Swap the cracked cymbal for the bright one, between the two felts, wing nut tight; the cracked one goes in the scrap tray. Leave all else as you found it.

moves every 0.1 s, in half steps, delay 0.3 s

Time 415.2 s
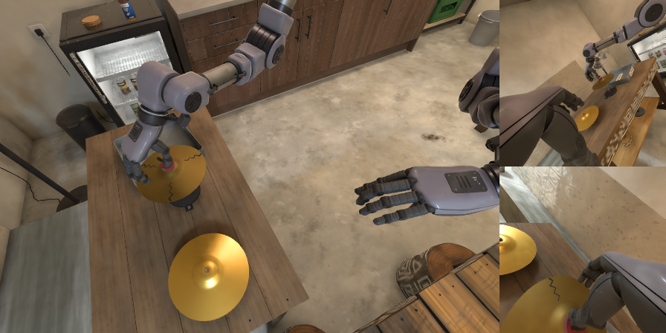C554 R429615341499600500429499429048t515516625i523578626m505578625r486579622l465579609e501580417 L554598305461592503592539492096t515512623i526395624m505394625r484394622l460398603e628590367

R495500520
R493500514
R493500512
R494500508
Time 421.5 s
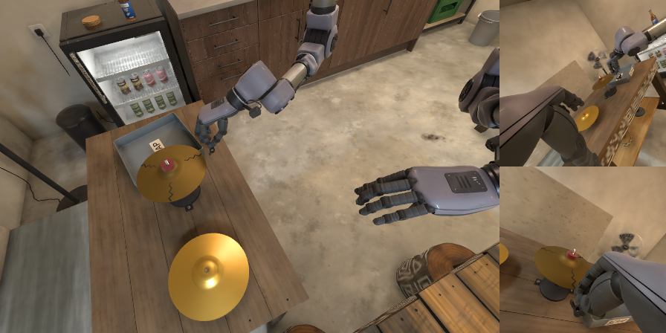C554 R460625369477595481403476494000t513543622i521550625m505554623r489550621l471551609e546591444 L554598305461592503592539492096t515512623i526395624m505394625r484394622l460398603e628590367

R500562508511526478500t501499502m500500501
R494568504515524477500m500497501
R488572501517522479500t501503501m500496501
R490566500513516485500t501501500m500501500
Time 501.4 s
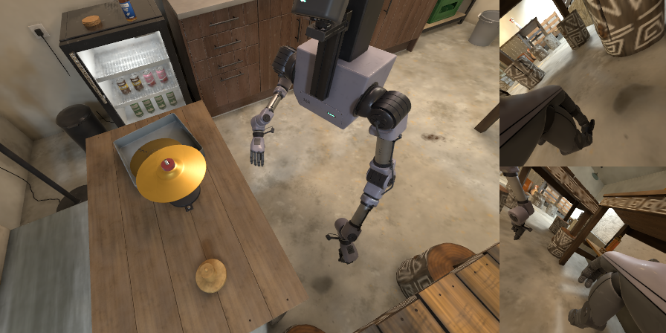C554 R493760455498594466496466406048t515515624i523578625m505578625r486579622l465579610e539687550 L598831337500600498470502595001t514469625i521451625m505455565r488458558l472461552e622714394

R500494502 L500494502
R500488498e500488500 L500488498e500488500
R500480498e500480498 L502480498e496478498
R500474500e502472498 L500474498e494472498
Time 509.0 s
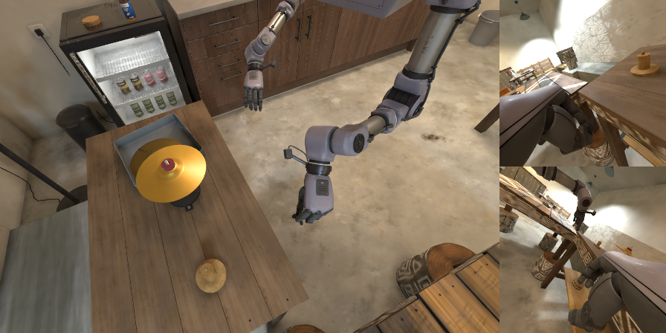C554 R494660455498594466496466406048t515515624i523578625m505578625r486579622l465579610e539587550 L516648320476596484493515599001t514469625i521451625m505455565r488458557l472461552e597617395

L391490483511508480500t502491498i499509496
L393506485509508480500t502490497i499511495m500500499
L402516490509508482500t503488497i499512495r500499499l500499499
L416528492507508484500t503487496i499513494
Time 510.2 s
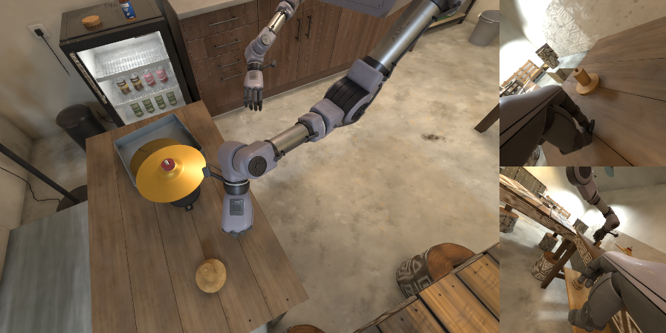C554 R494660455498594466496466406048t515515624i523578625m505578625r486579622l465579610e539587550 L475655314500600499507501600000t513468625i520452625m505455563r488457556l472460551e551597377

hold
L500502498t502492498i499507497
Lt501500500i500501500
Lt500501500i500499500
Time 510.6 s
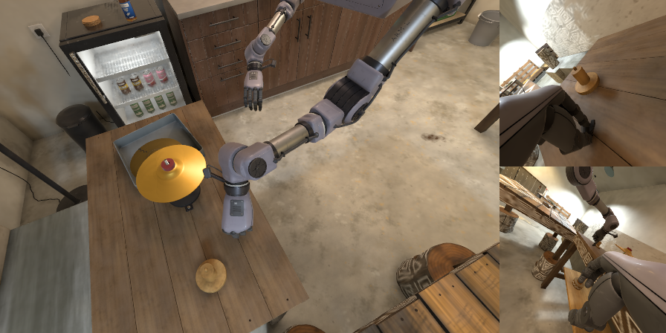C554 R493660455498594466496466406048t515515624i523578625m505578625r486579622l465579610e539587550 L475655315500600499507501600000t513468625i520452625m505455563r488457556l472460551e551598377

hold
Lt500501500i500499500
Lt500501500i500497500
Lt501504500i501491500m500500501
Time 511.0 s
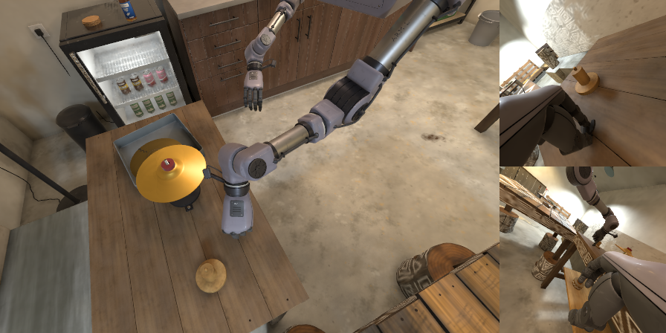C554 R493660454498594466496466406048t515515624i523578625m505578625r486579622l465579610e539587550 L475655314500600499507501600002t513471625i521451625m505455563r488457556l472460551e551597377

Lt502507499i502481498m500501505r500502504l500502504
Lt502511499i502477498m500500506r500503506l501502505
Lt503514499i502482500m500500506r500503507l501502506
L500492502t502516499i501488502m500500506r500501506l500501504
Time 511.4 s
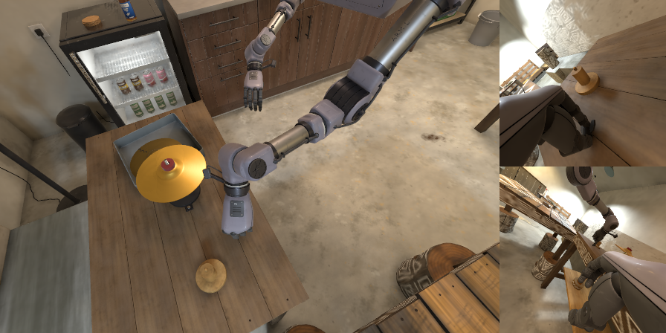C554 R494660455498594466496466406048t515515624i523578625m505578625r486579622l465579610e539587550 L475655314500600499507501600007t513473624i521445625m505456564r488457557l472460552e551597377

L500482500t502517499i501492502m500501505r500500504l500501503
L500470500t500511500i501491501
L500464500500502500500t499507501i501490500m500500502
L500456496498506506500t499505501i501489500r500500501l500500501
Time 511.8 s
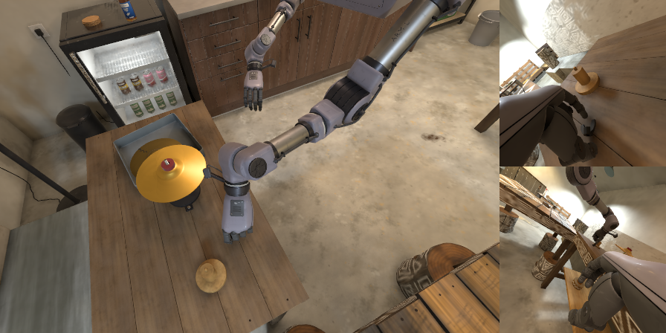C554 R494660455498594466496466406048t515515624i523578625m505578625r486579622l465579610e539587550 L475654314500600499507501600035t516490623i523425626m505456572r489460565l473462558e551598377

L504454494493512514500t499507501i501489500
L510458492487518521500t500509500i501489500
L512464493481524527500t500510500i501489500
L512472495475524531500t500509499i501489500
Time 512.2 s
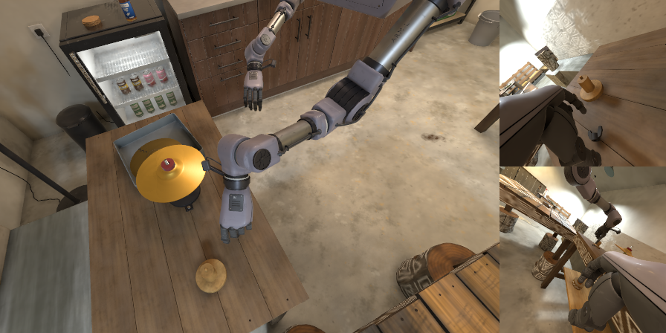C554 R493660455498594466496466406048t515515624i523578625m505578625r486579622l465579610e539587550 L475645314495600497511503599051t515500624i524412626m505456574r489460566l473463559e554600379

L512478499471522531500t500506499i501491499
L512482505467518529500i501494499
L510482506465516528500
L508482506463512528500
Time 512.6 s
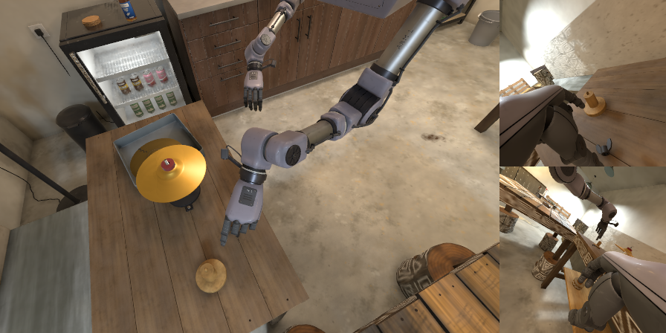C554 R494660455498594466496466406048t515515624i523578625m505578625r486579622l465579610e539587550 L477638312474595483525524594069t515511623i526398625m505456574r489460566l473463560e567609385

L508482506461510528500
L506484510461510526500
L503486512461512524500
L501490516463518524500
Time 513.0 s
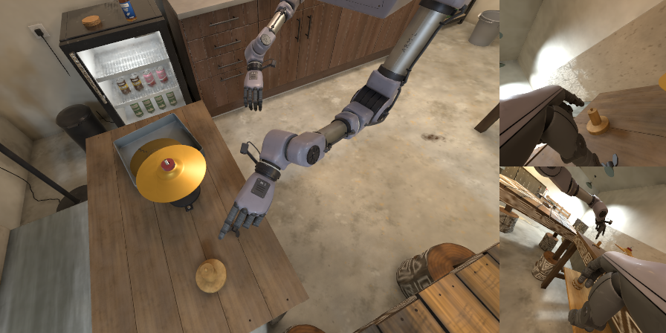C554 R494660455498594466496466406048t515515624i523578625m505578625r486579622l465579610e539587550 L478634313454581462526552581071t515512623i526396625m505456574r489460566l473463560e577614393

L501492520465522522500
L505492524467528519500
L505492528471532515500
L503496522480526507500
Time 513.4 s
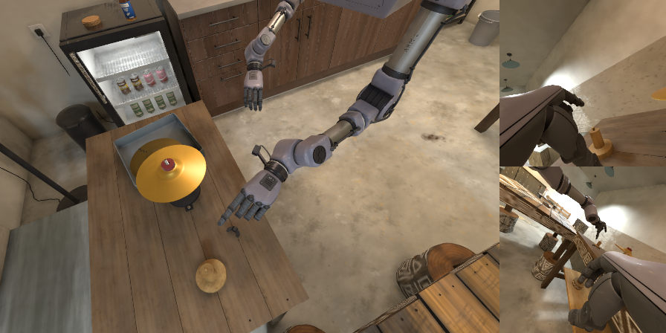C554 R494660455498594466496466406048t515515624i523578625m505578625r486579622l465579610e539587550 L478630315437559449523576560071t515512623i526396625m505456574r489460566l473463560e584616398

L501498514490516504500e519500483
L500496508494512504500e513500485
L502496506494512502500e500500506
L504496506494512500500e489500524
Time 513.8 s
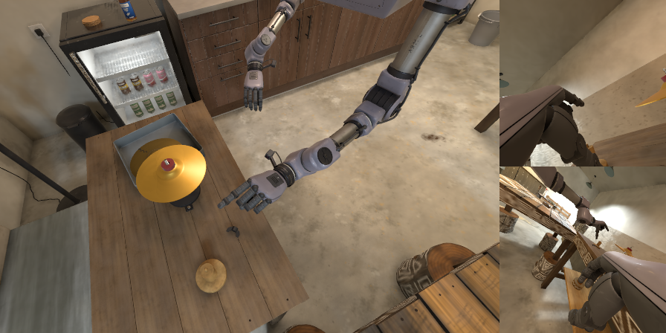C554 R494660455498594466496466406048t515515624i523578625m505578625r486579622l465579610e539587550 L478629320425547454528586543071t515512623i526396625m505456574r489460566l473463560e589617397

L504494506496510500500
L504498506496510500500
L506494508492518498500
L511488517488530495500
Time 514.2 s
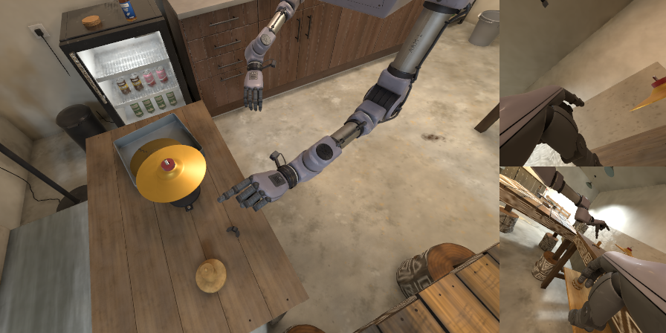C554 R493660455498594466496466406048t515515624i523578625m505578625r486579622l465579610e539587550 L478628322421545458530588537071t515512623i526396625m505456574r489460566l473463560e588617399

R492494496500504500500 L513482523488540489500
R477482487500510500500 L515480521491542484500
R455468472500518500500 L515474519491542480500
R438458461500526500500 L511470517491538476500
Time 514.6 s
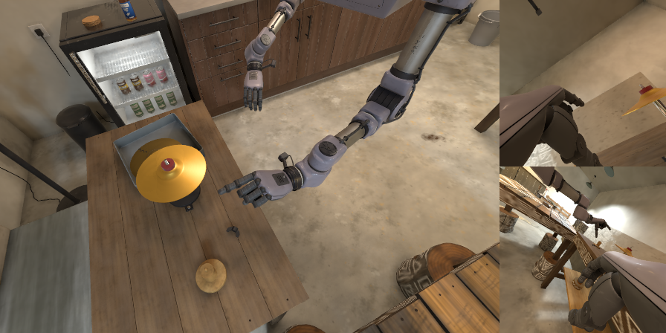C554 R493660454498594466495466406048t515515624i523578625m505578625r486579622l465579610e539587550 L480625326416546471540589524071t515512623i526396625m505456574r489460566l473463560e592617396

R428450455500532500500 L509468516493536472500
R422444453500536500500 L507464518493534468500
R418442450500538500500 L505462522493532466500
R416442450500538502500 L501460526494530464500
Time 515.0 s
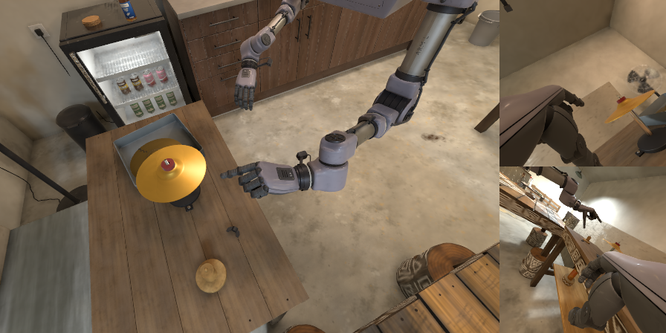C554 R481652447493594467479466408048t515515624i523578625m505578625r486579622l465579610e541593543 L483620330420559492559581505071t515512623i526396625m505456574r489460566l473463560e593616390

R416442450500538502500 L499462530496530464500
R418444450500538500500 L497462534496530464500
R420444450500538500500 L500460536494532464500
R424446453500534502500 L502458538493532466500
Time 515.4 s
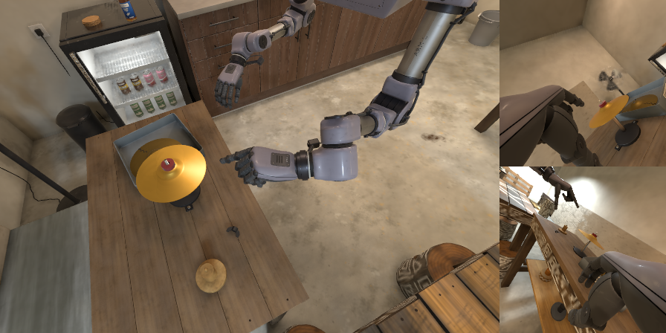C554 R464640437484594470456466417048t515515624i523578625m505578625r486579622l465579610e542605525 L484613336437577505576563487071t515512623i526396625m505456574r489460566l473463560e585614385

R434452459500530502500 L506462536495528470500
R449464470502522500500 L507470526495522476500
R469476481502514500500 L507480518497516484500
R486488491
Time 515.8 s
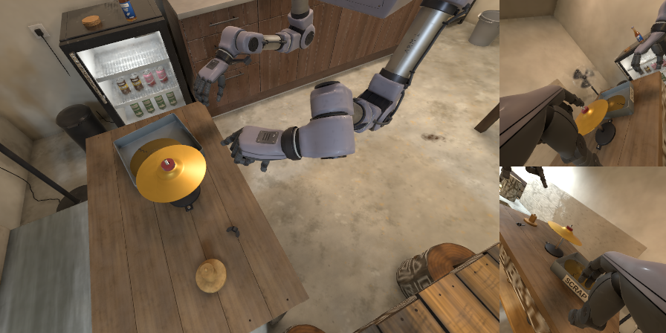C554 R448629427477594474437465431048t515515624i523578625m505578625r486579622l465579610e538615501 L485605344459591513585542468071t515512623i526396625m505456574r489460566l473463560e570609382

hold
hold
hold
B500503504
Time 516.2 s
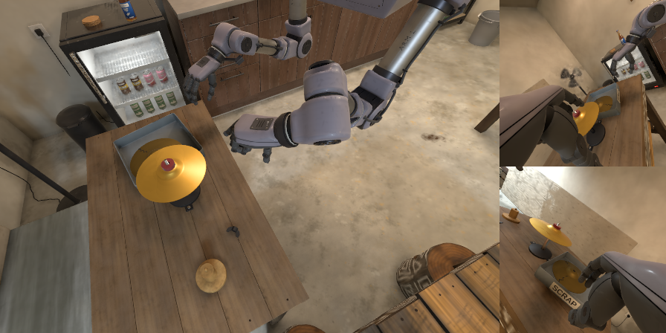C554 R444626425476594476432466435048t515515624i523578625m505578625r486579622l465579610e536616493 L487603346467593514585536462071t515512623i526396625m505456574r489460566l473463560e566607381

B501511516
B502522532
B503533548
L504498494 B504542561
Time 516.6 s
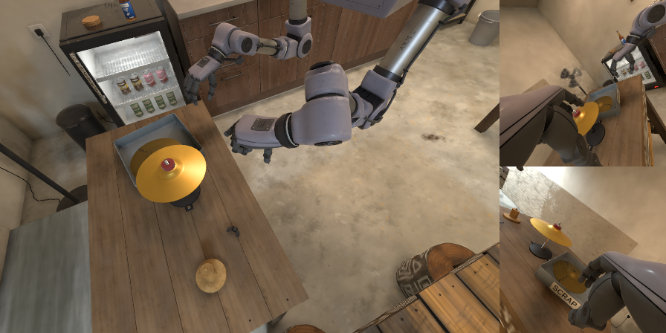C554 R445626422476594476434466433048t515515624i523578625m505578625r486579622l465579610e536616491 L489603344467593514586536463071t515512623i526396625m505456574r489460566l473463560e568607379

B504548569
B503550572
B503548569
B503542562
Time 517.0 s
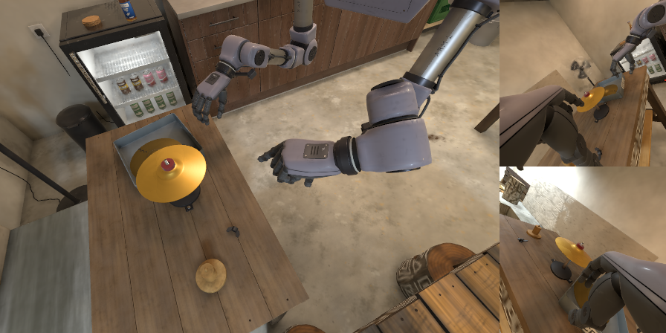C554 R462626389480594472446466423048t515515624i523578625m505578625r486579622l465579610e540616473 L518603319465593508591536478071t515512623i526396625m505456574r489460566l473463560e590607367

B502534550
B501522534
B499510518
hold
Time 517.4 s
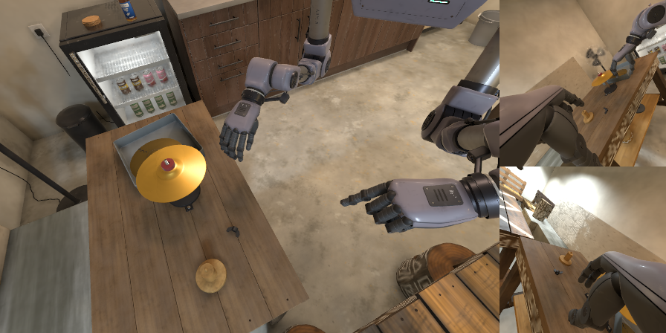C554 R488626356486594469460466415048t515515624i523578625m505578625r486579622l465579610e549616453 L555603298464593501593536494071t515512623i526396625m505456574r489460566l473463560e617607359

hold
hold
hold
hold
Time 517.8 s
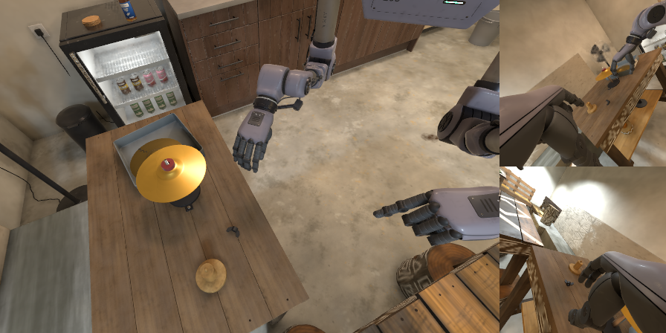C554 R491626353486594469463466414048t515515624i523578625m505578625r486579622l465579610e550616451 L561603297464593500593536497071t515512623i526396625m505456574r489460566l473463560e621607359

hold
R500500500
hold
hold
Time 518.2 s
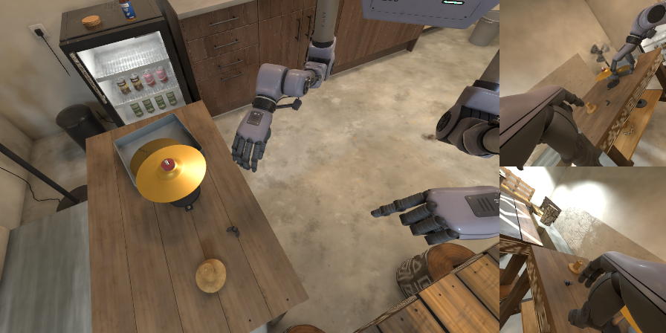C554 R492626353487594469463466414048t515515624i523578625m505578625r486579622l465579610e550616451 L561603297464593500593536497071t515512623i526396625m505456574r489460566l473463560e621607359

hold
Rt501501500i500502500
Rt521511500i501515499m500507501r500502500
Rt546533490i504536493m500528502r499512501l499505499
Rt553555474i506552481m500549495r497533498l496518495
Rt532568458i505548475m500563479r495551487l494528489
